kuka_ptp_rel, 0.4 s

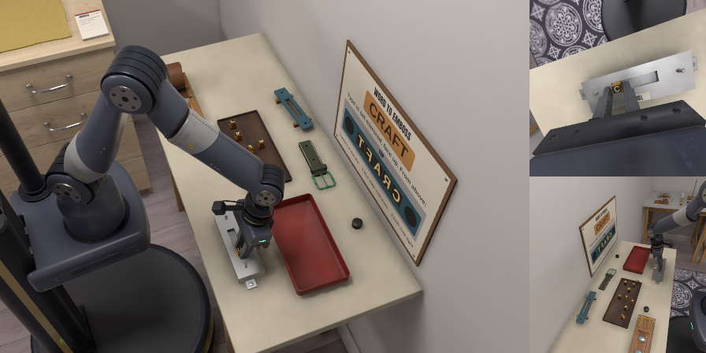R joints 37 38 93 -10 64 -27, 343 -260 41, -28 2 -96, 9 100 0, 22. Torso joints 414. Base. Camera 116 -862 1117, 27 56 -78, 90 -44 0

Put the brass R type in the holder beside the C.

PTP_REL {A1 -0.08, A2 -0.64, A3 -0.10, A4 0.08, A5 0.73, A6 -0.07}
GRIP(21.9)
